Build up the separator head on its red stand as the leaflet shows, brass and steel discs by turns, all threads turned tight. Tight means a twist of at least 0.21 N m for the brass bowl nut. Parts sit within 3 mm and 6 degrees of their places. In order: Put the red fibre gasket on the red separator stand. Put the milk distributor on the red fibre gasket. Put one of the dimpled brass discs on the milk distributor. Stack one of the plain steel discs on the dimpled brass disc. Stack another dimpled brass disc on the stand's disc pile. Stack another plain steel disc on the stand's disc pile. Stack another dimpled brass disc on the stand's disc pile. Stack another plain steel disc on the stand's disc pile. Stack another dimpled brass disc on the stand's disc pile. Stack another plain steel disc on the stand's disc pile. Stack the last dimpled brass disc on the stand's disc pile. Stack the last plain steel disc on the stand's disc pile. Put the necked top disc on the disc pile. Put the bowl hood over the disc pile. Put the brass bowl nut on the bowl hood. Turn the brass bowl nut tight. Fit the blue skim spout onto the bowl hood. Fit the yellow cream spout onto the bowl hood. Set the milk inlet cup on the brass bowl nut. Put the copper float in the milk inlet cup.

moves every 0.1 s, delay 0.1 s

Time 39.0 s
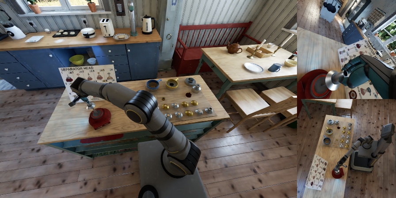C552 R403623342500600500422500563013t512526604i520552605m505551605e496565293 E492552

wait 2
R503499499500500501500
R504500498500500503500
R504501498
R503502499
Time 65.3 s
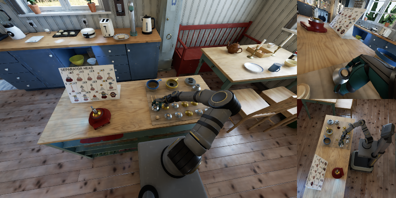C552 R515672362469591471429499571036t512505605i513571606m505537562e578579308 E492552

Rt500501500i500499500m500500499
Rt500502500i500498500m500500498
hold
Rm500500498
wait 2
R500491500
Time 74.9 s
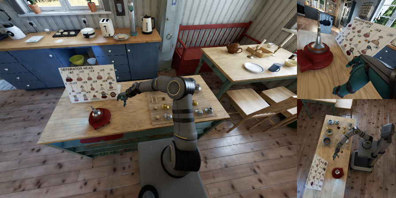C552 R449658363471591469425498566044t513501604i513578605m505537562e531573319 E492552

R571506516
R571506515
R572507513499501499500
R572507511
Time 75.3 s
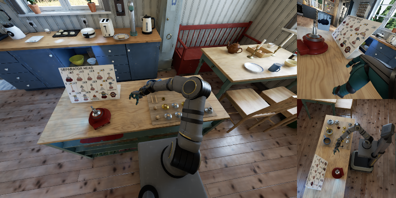C552 R473656368470591470426498567044t513501604i513578605m505537562e548570318 E492552

R573507508499502500500
R572507507500502500500
R572507505
R572508503500501500500
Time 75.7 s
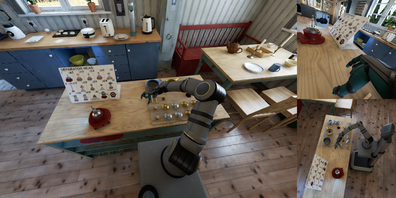C552 R494658370470591470427499568044t513501604i513578605m505537562e560571314 E492552

R573508501500501500500
R573508499
R572507497500502500500
R568507496
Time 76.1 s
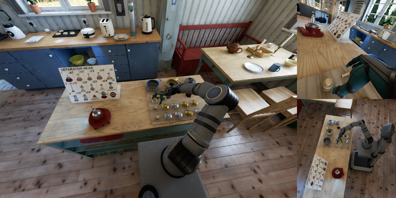C552 R520661371469591471428498569044t513501604i513578605m505537562e571573309 E492552

R561507495
R545505496499501499500
R527503497
hold
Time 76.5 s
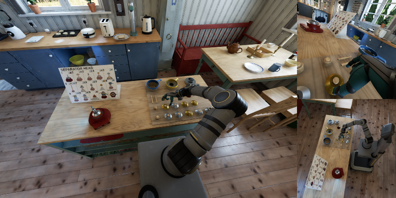C552 R538663370469591471429498570044t513501604i513578605m505537562e577575304 E492552

hold
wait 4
R499500500
R498500500
hold
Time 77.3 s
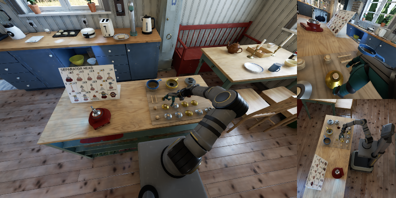C552 R540663369470591471429499571044t513501604i513578605m505537562e578575304 E492552

hold
hold
hold
R496505496
R492510492
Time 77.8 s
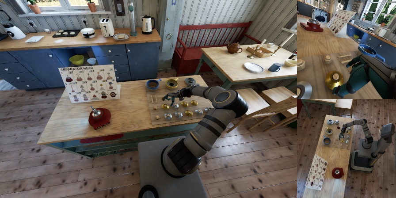C552 R539663369470591471429499570044t513501604i513578605m505537562e578575304 E492552

R491515491
R492517492500500501500
R495519495
R497520497
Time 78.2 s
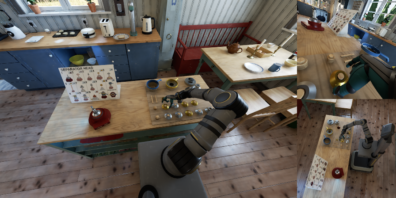C552 R537667367469591471429499571044t513501604i513578605m505537562e579576304 E492552

R499515499
hold
hold
hold
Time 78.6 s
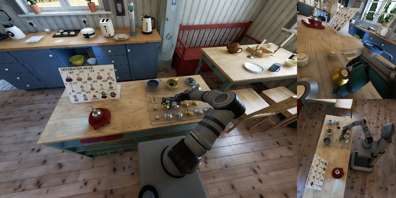C552 R536672366469590471429498570044t513501604i513578605m505537562e580579305 E492552

hold
Rt500506500i500494500
hold
Rt500506500i500494500
Rt500505500i500494500
Rt499500500i500498500
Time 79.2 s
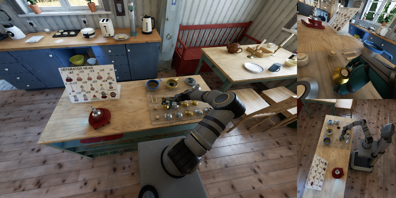C552 R536672366469590471429499570035t513506604i513571605m505537562e580580305 E492552

Rt500502500i500497500m500500499
Rm500500498
Rt500504500i500497500
Ri500496500m500500498
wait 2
R500491500
R499482500
R494477499
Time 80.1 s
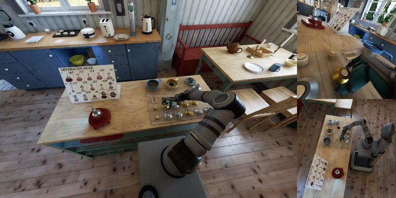C552 R536672366469590471429499571035t513506604i512571605m505537559e580579305 E492552

R486477498
R470477495501499501500
R456476493
R442474490501498502500
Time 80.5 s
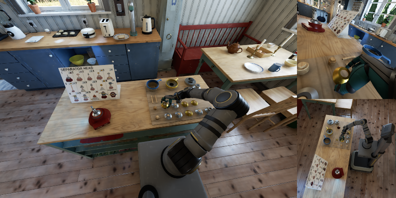C552 R534665366469591471429498571035t513506604i512571605m505537559e578574303 E492552

R436475489501498501500
R432476488501498502500
R431477488502498502500
R430477487
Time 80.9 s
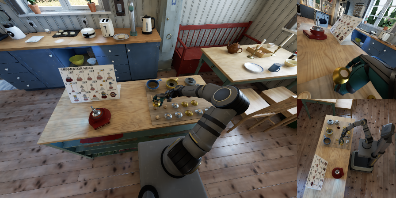C552 R513656362468590472428496569035t513506604i512571605m505537559e572567303 E492552

R430478487502498502500
R429479487
R430480488501499502500
R429480487501499502500
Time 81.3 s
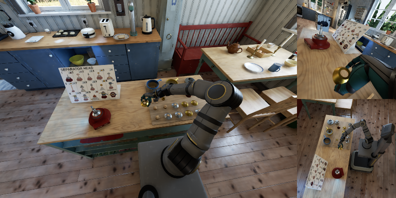C552 R491649358467591473426494567035t513506604i512571605m505537559e564563304 E492552

R429480487502498502500
R429481487502498502500
R429482487502498502500
R429482488
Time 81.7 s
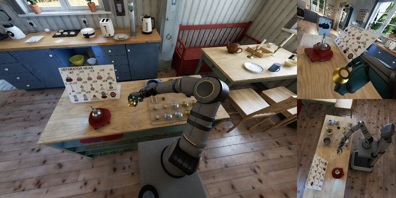C552 R468643354467590473425492566035t513506604i512571605m505537559e553560307 E492552

R429483488502499502500
R429483487502499502500
R429485487502499503500
R428486487502498502500
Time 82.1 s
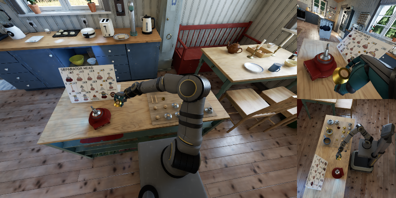C552 R445638350465590474424490565035t513506604i512571605m505537559e538559309 E492552

R428487488502498502500
R429490488
R432493488502499502500
R443499490
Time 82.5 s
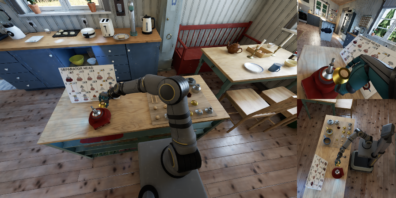C552 R421634345464590475423487563035t513506604i512571605m505537559e520560308 E492552

R457505492
R475515496501500501500
R488523499
R497530501
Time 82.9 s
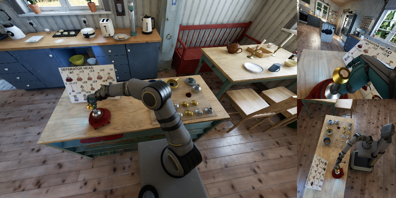C552 R405635342464590475423486562035t513506604i512571605m505537559e507565306 E492552

R501533501
R501525500
R501514500
R501504500
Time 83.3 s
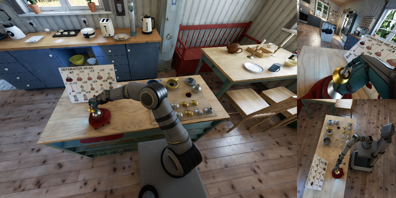C552 R404643342463590476423485562035t513506604i512571605m505537559e506571310 E492552

hold
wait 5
R502499501
hold
hold
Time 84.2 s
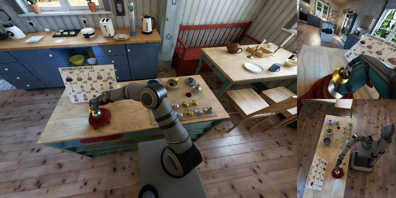C552 R404646342463590476423485562035t513506604i512571605m505537559e506571311 E492552

R502499500
hold
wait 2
R501501500
R501503500t501503500i500497500
